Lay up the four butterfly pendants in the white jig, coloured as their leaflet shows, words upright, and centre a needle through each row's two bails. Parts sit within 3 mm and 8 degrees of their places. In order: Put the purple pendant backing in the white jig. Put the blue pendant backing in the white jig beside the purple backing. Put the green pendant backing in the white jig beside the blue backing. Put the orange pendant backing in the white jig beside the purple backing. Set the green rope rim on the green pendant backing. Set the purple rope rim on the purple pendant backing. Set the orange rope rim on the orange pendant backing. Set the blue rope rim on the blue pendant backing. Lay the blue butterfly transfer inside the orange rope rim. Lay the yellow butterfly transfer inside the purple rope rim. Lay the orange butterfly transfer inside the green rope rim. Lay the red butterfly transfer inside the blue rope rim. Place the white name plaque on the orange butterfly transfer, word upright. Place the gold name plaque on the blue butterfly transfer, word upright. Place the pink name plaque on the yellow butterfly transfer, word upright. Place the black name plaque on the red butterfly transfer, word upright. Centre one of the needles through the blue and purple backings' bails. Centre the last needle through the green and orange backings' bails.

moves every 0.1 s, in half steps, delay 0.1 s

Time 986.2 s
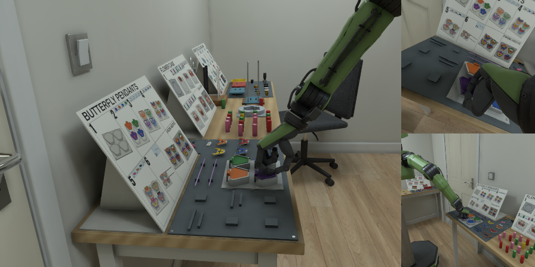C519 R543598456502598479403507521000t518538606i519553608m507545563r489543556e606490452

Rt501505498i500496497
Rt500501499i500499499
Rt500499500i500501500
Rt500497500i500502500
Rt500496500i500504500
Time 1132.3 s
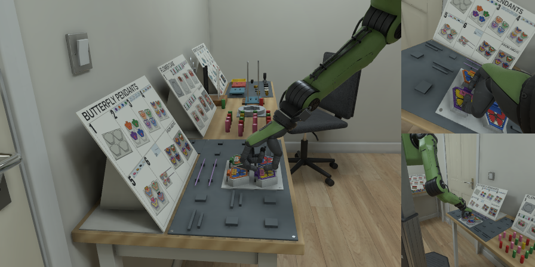C519 R535596458497599483402500518006t518532607i518562608m506543573r490541564e618507481

R497490505500500500500t500498500
R491480514500500502500
R477470536501500506500m500500501
R464464554500500508500
R457458568500500508500
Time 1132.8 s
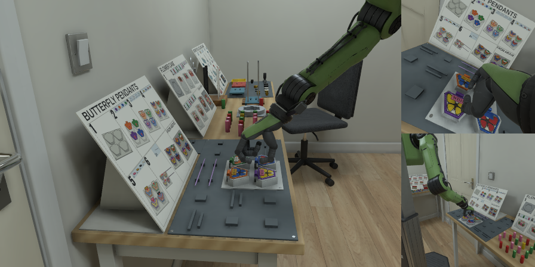C519 R530591465493598484402496518008t518530606i518564608m506543574r490540566e615503488

R450454576500500508500
R447450579502498508500
R449448578502498508500
R449446578501498506500
R450444576501498504500
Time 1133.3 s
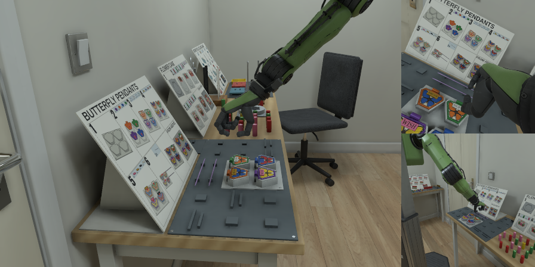C519 R517577486487598484402489517008t518530606i518564608m506543574r490540566e602486505

R450444576
R450444576
R452442575502500498500
R452440573504500497500
R452440573504500497500
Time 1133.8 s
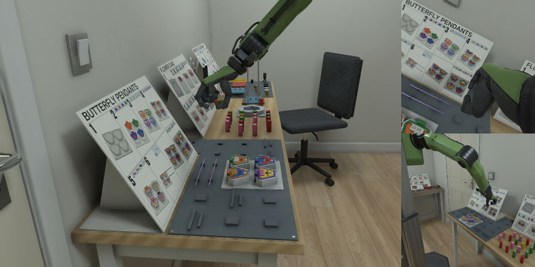C519 R504561506487598485402490516008t518530606i518564608m506543574r490540566e585465515

R452440571503500495500
R449436570505502495500
R449436568507504494500
R448434564507504494500
R445432561507504494500
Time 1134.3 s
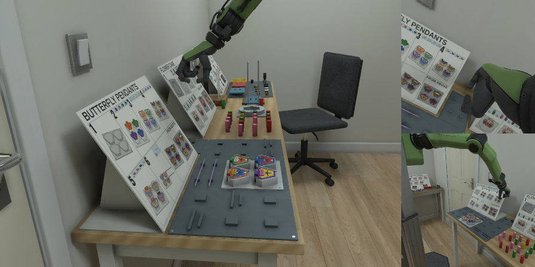C519 R490544525492599489402494518008t518530606i518564608m506543574r490540566e569448514

R442430555507506494500
R441428551509506494500
R440428545509506496500
R444430536509506496500
R454442526508504498500
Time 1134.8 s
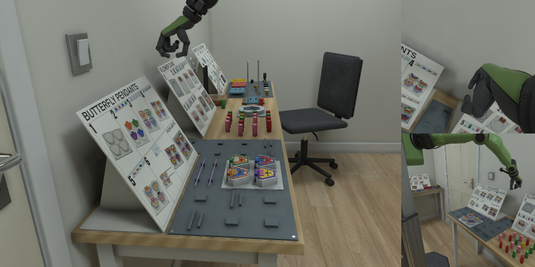C519 R475525539496600496403497522008t518530606i518564608m506543574r490540566e552436507

R467460517506504499500
R484480510
hold
hold
hold
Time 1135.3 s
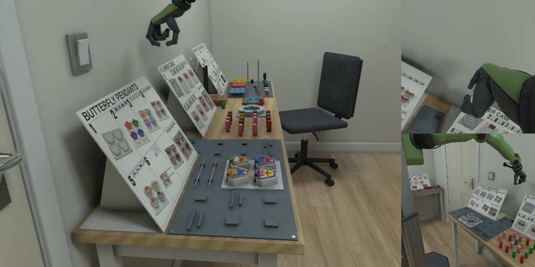C519 R471520541497600499403497524008t518530606i518564608m506543574r490540566e548434504

hold
hold
R500502498
R500506500e500508500
R500514500e500518500
R500524500e500526500
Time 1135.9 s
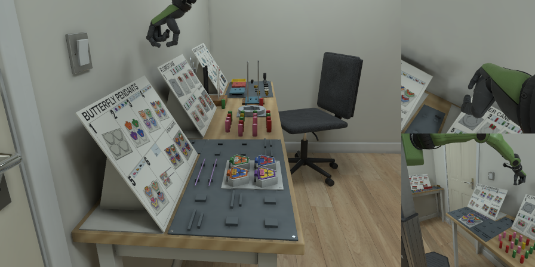C519 R471522541496600499403497524008t518530606i518564608m506543574r490540566e548436504

R500532500e500532500
R500538500e500538500
R500544500e500542500
R500550500e500544500
R498554500e500546500
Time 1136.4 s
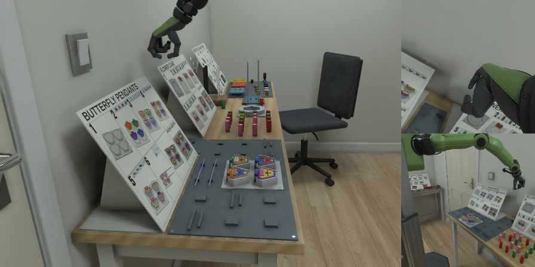C519 R471533541496600499403497524008t518530606i518564608m506543574r490540566e549447505

R498552500e500544500
R498550500e500544500
R498546500e500544500
R498548500e500544500
R498548500e500544500
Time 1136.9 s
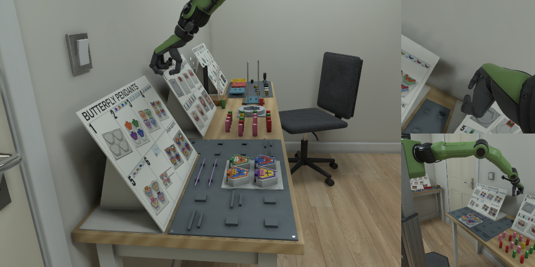C519 R471546541497600500403497525008t518530606i518564608m506543574r490540566e548459504

R498548500e500544500
R496546503e500544500
R498546502e500544500
R498548500e500544500
R498548500e500544500
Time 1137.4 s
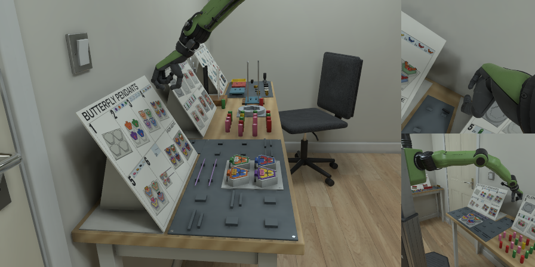C519 R471558541497600500403497525008t518530606i518564608m506543574r490540566e548472504

R498544500e500544500
R498544502e500544500
R498546502e500544500
R498550500e500544500
R498550500e500544500
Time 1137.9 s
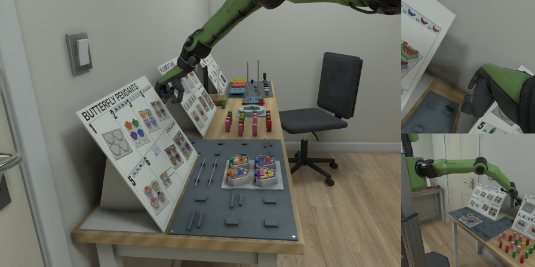C519 R471569541497600500403497525008t518530606i518564608m506543574r490540566e548482504

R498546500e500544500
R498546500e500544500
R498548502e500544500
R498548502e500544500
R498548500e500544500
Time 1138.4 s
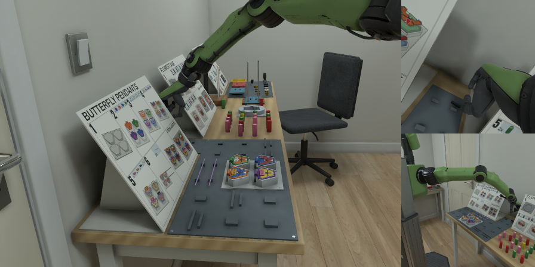C519 R471583541497600500403497525008t518530606i518564608m506543574r490540566e548497504

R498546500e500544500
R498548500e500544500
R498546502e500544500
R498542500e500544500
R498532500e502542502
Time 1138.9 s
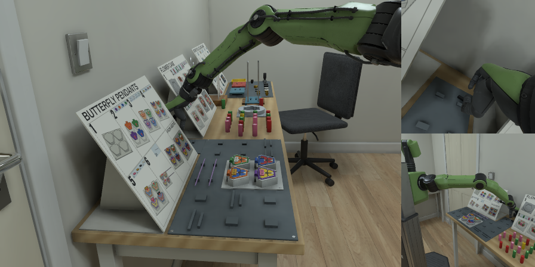C519 R471595541497600499403497524008t518530606i518564608m506543574r490540566e548509504

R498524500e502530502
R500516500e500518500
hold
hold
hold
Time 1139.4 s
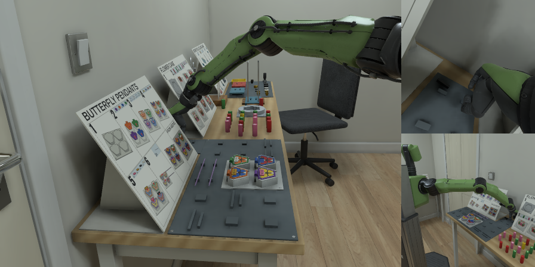C519 R471599541496600499403497524008t518530606i518564608m506543574r490540566e548513504

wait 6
R500496500
R500484500e502486502
R500468500e502468502
R502454498e502458502
R502444498e502454502
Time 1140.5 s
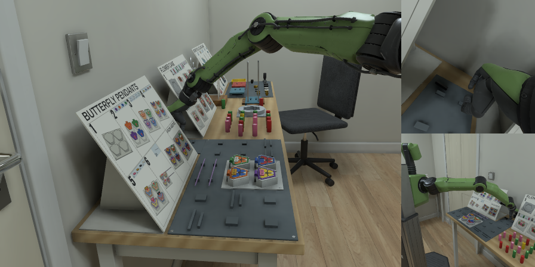C519 R470594541496600499403497524008t518530606i518564608m506543574r490540566e548508504

R502444498e502454502
R502448498e502456502
R504454497e500456500
R504452497e500456500
R504454497e500456500
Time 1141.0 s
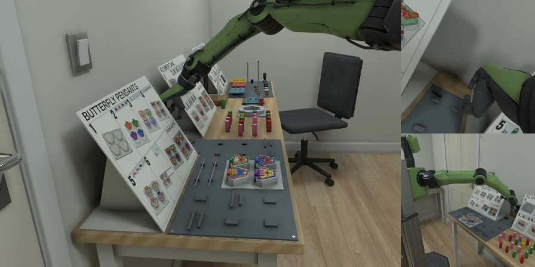C519 R470581541496600498403497523008t518530606i518564608m506543574r490540566e548495504

R504452497e500456500
R504454497e500456502
R502462498e500456500
R502476498e500468500
R502490498
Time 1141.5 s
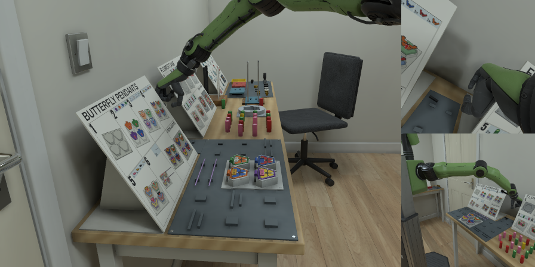C519 R470570541496600499403497524008t518530606i518564608m506543574r490540566e548485504

hold
hold
hold
hold
hold
hold
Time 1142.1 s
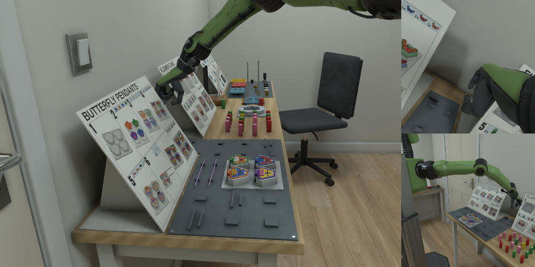C519 R471569541496600499403497524008t518530606i518564608m506543574r490540566e548484504

hold
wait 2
R496498482494500499500
R493498465487502499500
R489500447483502495500
R487500439478502494500
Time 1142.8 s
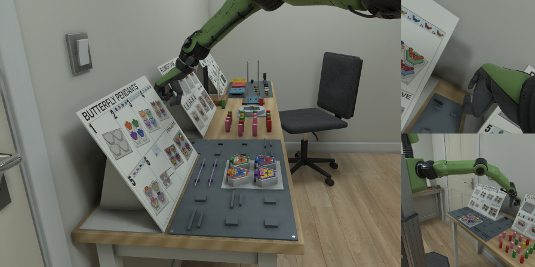C519 R469569534498600491403500525008t518530606i518564608m506543574r490540566e547482503

R489498447480502494500
R492498463487502495500
R498498480493502497500
hold
hold
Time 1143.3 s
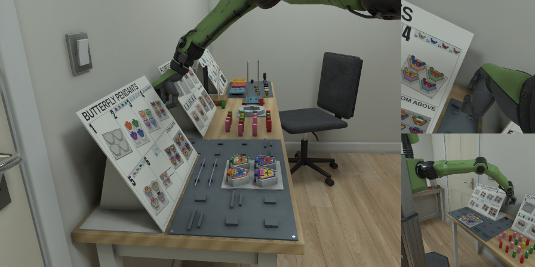C519 R468569525501598480404506526008t518530606i518564608m506543574r490540566e545481502

hold
R500500498
R500506498
R500520500e500518500
R500534500e502536502
R500548500e500544500
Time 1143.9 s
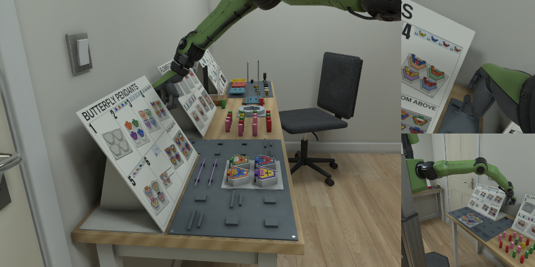C519 R468572525501598481404506527008t518530606i518564608m506543574r490540566e545485502

R498556500e500546500
R498554500e500546500
R498548500e500544500
R498546500e500544500
R498546502e500544500
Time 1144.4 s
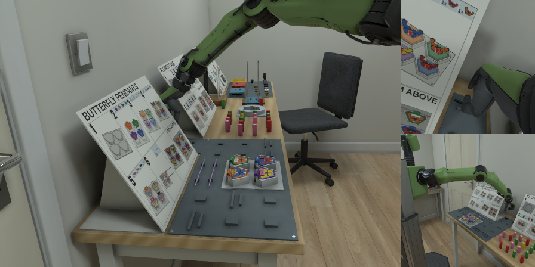C519 R468585525501598482404506527008t518530606i518564608m506543574r490540566e545498502

R498548502e500544500
R498548500e500544500
R498546500e500544500
R498536500e502544502
R498524500e502532502
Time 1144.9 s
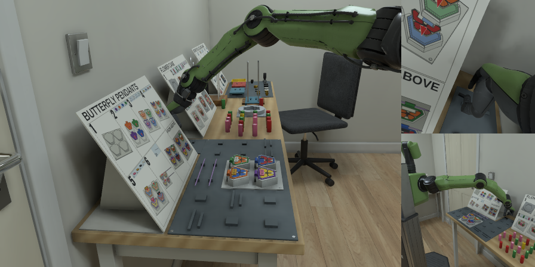C519 R468598525501598481404506527008t518530606i518564608m506543574r490540566e545510502

hold
hold
hold
hold
hold
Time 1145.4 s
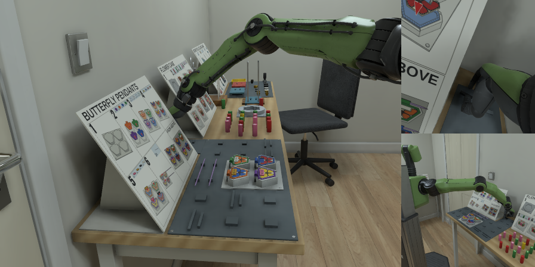C519 R468600525501598481404506526008t518530606i518564608m506543574r490540566e545512502

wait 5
R500506498502502500500
R499510496
R499512496504502501500
R500510498
hold
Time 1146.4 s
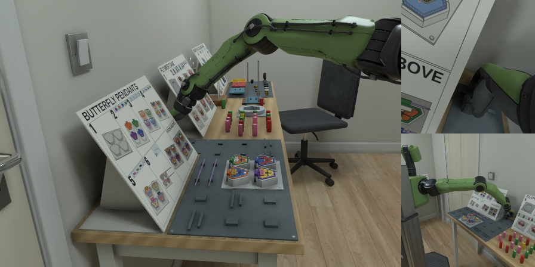C519 R467602525500599483404505528008t518530606i518564608m506543574r490540566e544512501

hold
R500500500500500500500
hold
Rt500504500i500495500
Rt500505500
Ri500495500
Ri501494500
Rt500501500
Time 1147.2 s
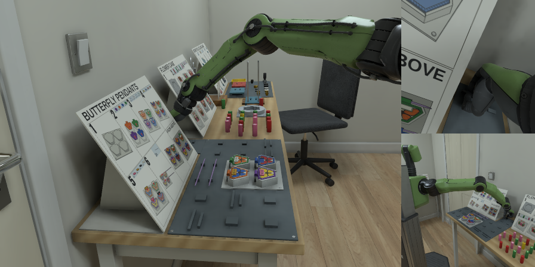C519 R467602525500599483404505528001t518535607i518559608m506543574r490540566e544512501

Rt500501500i501494500
Rt500502500i500495499
Rt500503500
Rt500504500
Rt500501498m500500499
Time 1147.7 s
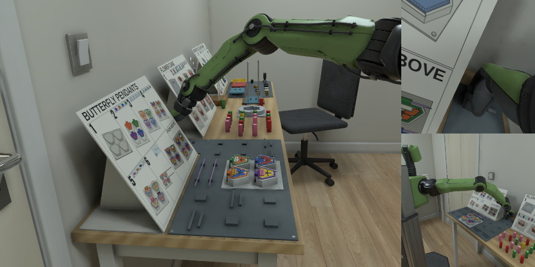C519 R467602525500599483404505528000t518536607i519553608m506543574r490540566e544512501

Rt500502498i501496498m500500497r500500497
hold
Rt501503498i501495497m500500497r500500497
Rm500500497r500500497
Rm500500497
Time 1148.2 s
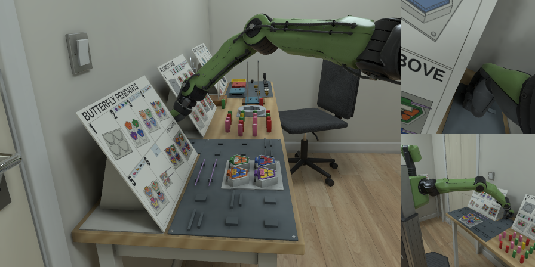C519 R467602525500599483404505528000t517536606i519552608m506543571r490540562e544512501

R497500496i501496498m500500497r500501498
R491500494502502500500
R488500490
R485498489502502500500
R488498492m500501499r500500499
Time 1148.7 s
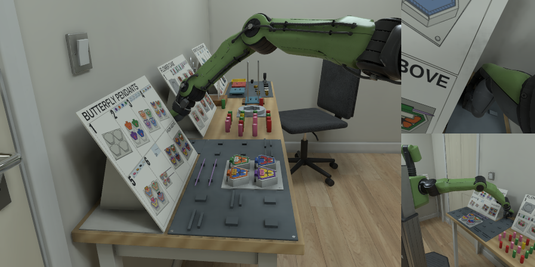C519 R466602524500599484405505529000t518535606i520551608m506543567r490541560e542511499

R495500497502500500500
hold
hold
hold
R502498500498500500500t500502499i500498499
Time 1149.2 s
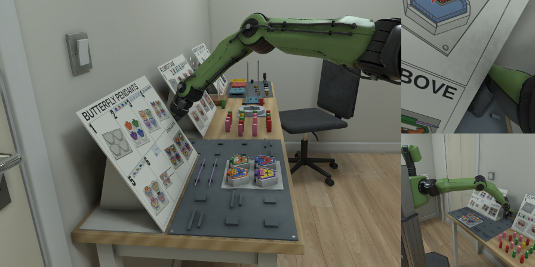C519 R465602523501599485405505530000t518535606i520551608m506544566r490541559e541511499

R504498499t501500500i500499500
R506500499498498500500t500498500i500502500
R505500497498498500500t500497500i500503500
R505500497498498500500t500495500i500507500m500500501r500500501
R506500499498498500500t500495500i499510500m500499504r500499504
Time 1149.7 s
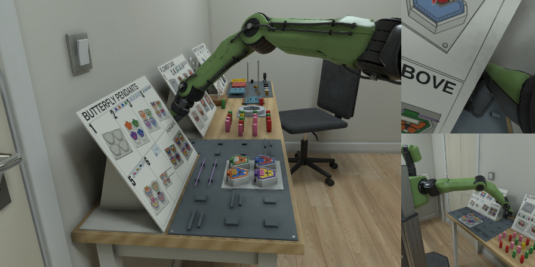C519 R466602523500599484404505529001t518533606i520554608m506544566r490541559e543511500

R508500498496498501500t500499500m500499505r500499505
Ri499504500m500500505r500499505
R505500497498498498500m500500504
R505500497498498498500
R506500499498498500500r500500501
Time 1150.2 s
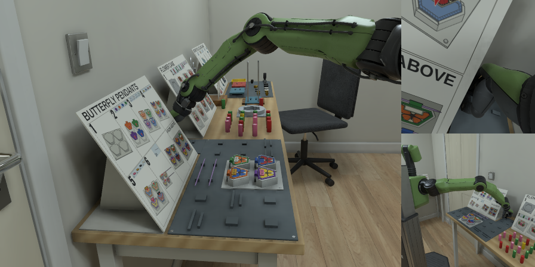C519 R467602522501598481404506527006t518531606i518562608m506544573r490540565e544512501

R506498499498498500500m500500501
R506498499496498501500
R504498499
R504500499
hold
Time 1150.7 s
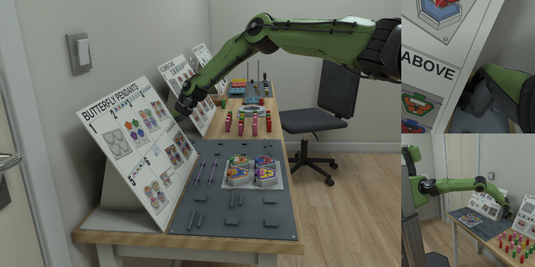C519 R468602522501598479403506525006t518532606i518562608m506543574r490540566e546512502

hold
hold
hold
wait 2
R500500498
hold
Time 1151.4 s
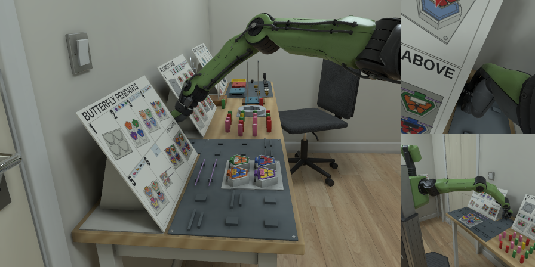C519 R469602522501598479403506525006t518532606i518562608m506543574r490540566e546512502

hold
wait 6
R498500500504498501500
R496502501509494504500
R496502501509494506500
R498504500508496507500
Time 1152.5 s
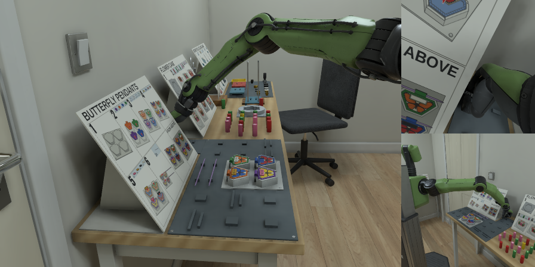C519 R468603522499599484403503523006t518532606i518562608m506543574r490540566e546512503

R500504500507498505500
R500504500
hold
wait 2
Rt500505500i500495500
hold
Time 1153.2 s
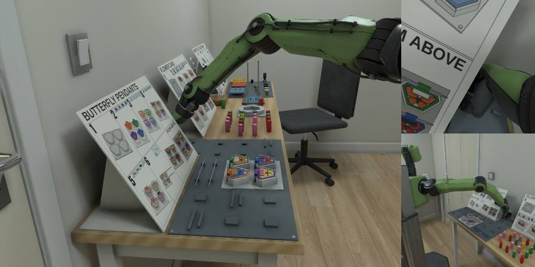C519 R468603522497599487402500522006t518532606i518562608m506543574r490540566e547512503

Ri500494500
Ri501494500
Rt500497500i500499499
Rt500500498i501497497m500500499r500500499
Rt500503497i500497497m500500497r500500497
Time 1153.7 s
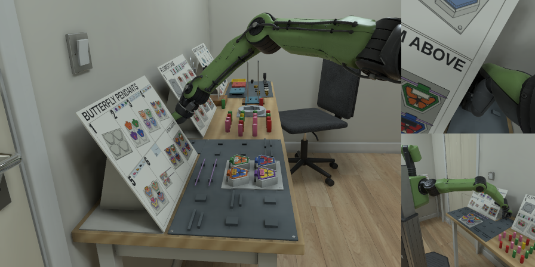C519 R468603522497599487402500522001t518534607i519556608m506543574r490540566e547512503

Rt500505498i501495498
Rm500500497r500500497
Rm500500497r500500497
Rm500500497
Rm500500497r500500497
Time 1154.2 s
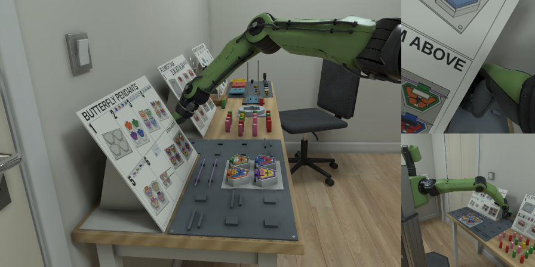C519 R468603522497599487402500522000t518534606i519556608m507544570r490540561e547512503

hold
Rm500500497r500501497
R500494500e500494500
R500486500m500500497r500501498e500486500
R500476498e500476500
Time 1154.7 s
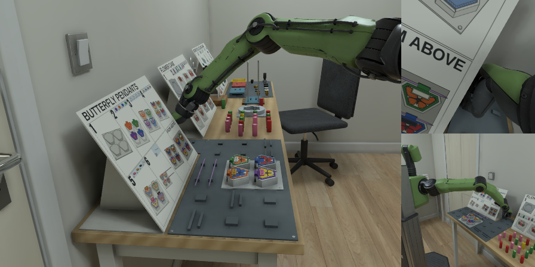C519 R468603522497599487402500522000t518534607i519555608m507544566r490541558e547511503

R502468498e500468500
R502462498m500501498r500501499e500462500
R502456500e500458500
R500450500e500456500
R500444500e502454502
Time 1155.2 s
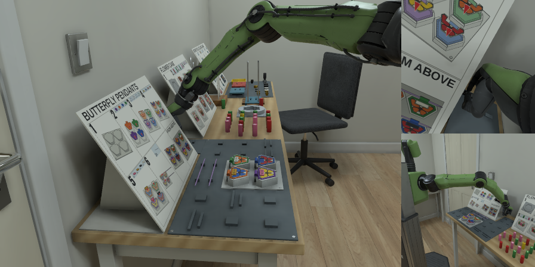C519 R468593522497599487402500522001t518534607i519555608m507545563r490542556e547500503

R502444498502500500500e502454502
R504448497e500456500
R504454497e500456500
R504452499e500456500
R504452497e500456500
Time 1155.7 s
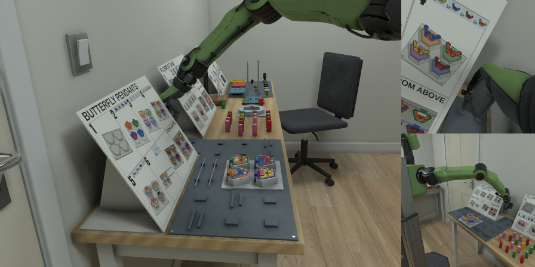C519 R467579522497599486402500521001t518534607i519555608m507545562r490542556e547488503

R504450497e500456500
R504452497e500456500
R504450499e500456500
R504450497e500456500
R504450497e500456500
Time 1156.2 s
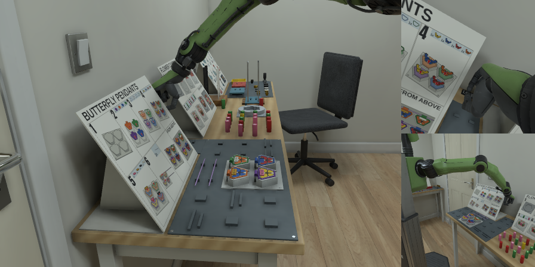C519 R467567522497599486402500521001t518534607i519555608m507545562r490542556e547475503

R504450497e500456500
R504450497e500456500
R504450497e500456500
R504450497e500456500
R504450499e500456500
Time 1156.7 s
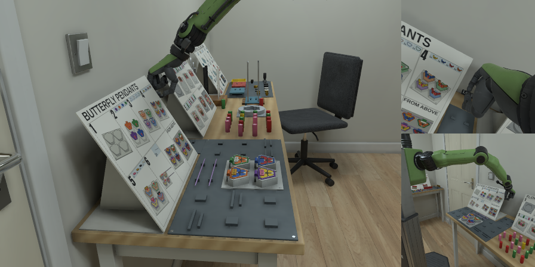C519 R467554522497599486402500521001t518534607i519555608m507545562r490542556e547462503

R504450499e500456500
R504452497e500456500
R504454497e500456500
R504452497e500456500
R504450497e500456500
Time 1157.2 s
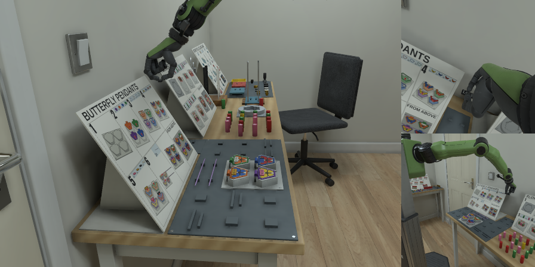C519 R467542522497599486402500521001t518534607i519555608m507545562r490542556e547450503

R504450497e500456500
R504450497e500456500
R504452497e500456500
R504450499e500456500
R504452499e500456500
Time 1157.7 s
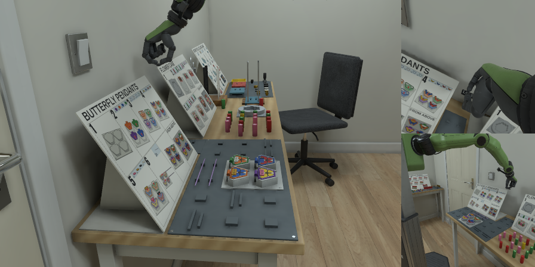C519 R467529522497599486402500521001t518534607i519555608m507545562r490542556e547438503

R502454498e500456500
R504462497e498456498
R502470498e500466500
R500480498e500480500
R500488500e500492500
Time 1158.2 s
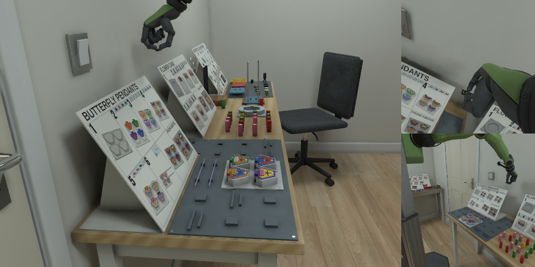C519 R468520522497599487402500522001t518534607i519555608m507545562r490542556e547428503

Re500496500
hold
hold
hold
R516514497498498500500
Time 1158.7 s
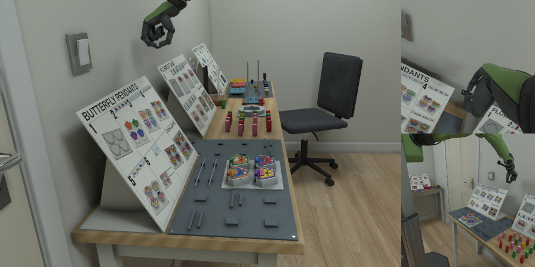C519 R468519522497599487402500522001t518534607i519555608m507545562r490542556e547427503

R534532495
R554550493496498501500
R567562488495498503500
R573568479495498503500
R572568473495498503500
